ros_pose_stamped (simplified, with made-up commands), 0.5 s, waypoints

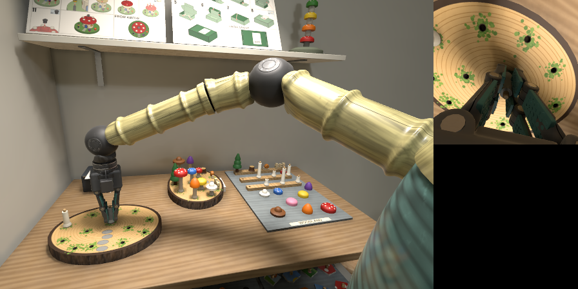R 782 265 64, 0 0 -100, 0 -100 0, 12. Base. Camera 99 239 480, 86 -42 -29, -42 -90 4
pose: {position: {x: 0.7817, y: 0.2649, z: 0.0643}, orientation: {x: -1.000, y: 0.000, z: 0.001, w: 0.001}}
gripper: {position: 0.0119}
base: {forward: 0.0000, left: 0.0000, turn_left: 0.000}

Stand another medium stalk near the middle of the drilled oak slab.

pose: {position: {x: 0.7819, y: 0.2650, z: 0.0597}, orientation: {x: -1.000, y: 0.000, z: 0.001, w: 0.002}}
gripper: {position: 0.0497}
